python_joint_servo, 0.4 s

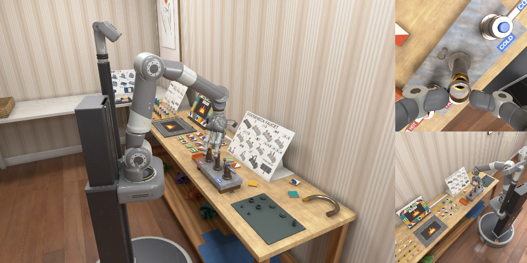R joints -3 6 20 116 -22 69 132, 461 154 196, -1 -1 -100, -60 -80 2, 22, tips 0 -26 158, 30 95 176, 0 20 161, -30 94 176. Torso joints 622. Base. Camera 159 -1099 822, 14 91 -39, 99 -16 -1
arm.servo_j([-0.046, 0.108, 0.347, 2.030, -0.386, 1.201, 2.301])
arm.gripper.move(0.022)
arm.move_thumb(0.000, -0.026, 0.158)
arm.move_index(0.030, 0.095, 0.176)
arm.move_middle(0.000, 0.020, 0.161)
arm.move_ring(-0.030, 0.094, 0.176)
torso.move(0.622)
base.move(0.000, 0.000, 0.000)

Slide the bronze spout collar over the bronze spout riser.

arm.servo_j([-0.042, 0.113, 0.346, 2.030, -0.379, 1.200, 2.292])
arm.gripper.move(0.008)
arm.move_thumb(0.000, -0.017, 0.154)
arm.move_index(0.030, 0.094, 0.177)
arm.move_middle(0.000, 0.005, 0.153)
arm.move_ring(-0.030, 0.095, 0.176)
